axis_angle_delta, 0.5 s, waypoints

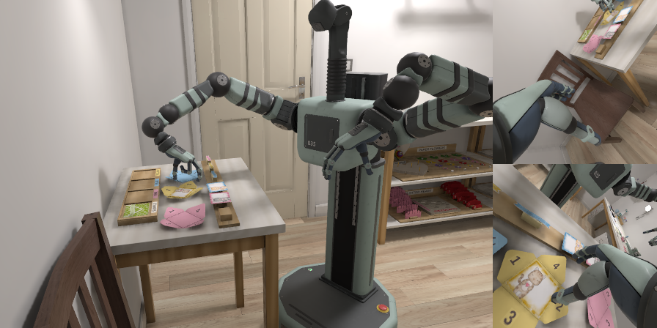R 514 -265 66, 0 0 -100, -61 79 0, 72, tips 13 -3 104, 20 81 105, 5 81 105, -8 34 55. L 436 304 202, -1 0 -100, -77 64 1, 81, tips 13 10 103, 18 -89 104, 3 -89 105, -11 -90 102. Base. Camera 1106 718 476, -63 -71 -31, -74 67 -3

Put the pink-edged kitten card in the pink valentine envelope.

right position: -2.1 15.4 -0.6; rotation: -0.01 -0.03 1.00 20.0; gripper: 7.2; thumb: 0.0 0.0 0.0; index: 0.0 0.0 0.0; middle: 0.0 0.0 0.0; ring: 0.0 0.0 0.0
left position: 0.0 0.1 0.0; rotation: -0.95 -0.31 -0.01 0.1
